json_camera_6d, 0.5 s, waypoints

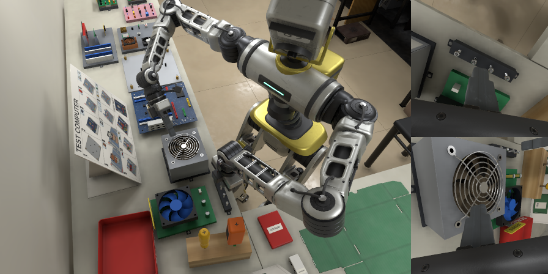R -120 -15 1096, 38 90 20, 38 5 -93, 0. L 62 155 1025, -4 52 86, 49 76 -44, 0. Base. Camera 996, -1 -60 -80
{"right": {"position": [-0.120, -0.015, 1.096], "rotation": [0.843, -0.432, 0.320, 0.376, 0.048, -0.925], "gripper": 0.000}, "left": {"position": [0.062, 0.155, 1.025], "rotation": [0.873, -0.400, 0.279, 0.486, 0.757, -0.436], "gripper": 0.000}, "base": [0.000, 0.000, 0.000]}

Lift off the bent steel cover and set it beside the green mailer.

{"right": {"position": [-0.109, -0.034, 1.175], "rotation": [0.956, -0.236, 0.172, 0.202, 0.110, -0.973], "gripper": 0.000}, "left": {"position": [-0.043, 0.122, 1.056], "rotation": [0.953, -0.247, 0.177, 0.290, 0.914, -0.284], "gripper": 0.000}, "base": [0.000, 0.000, 0.000]}
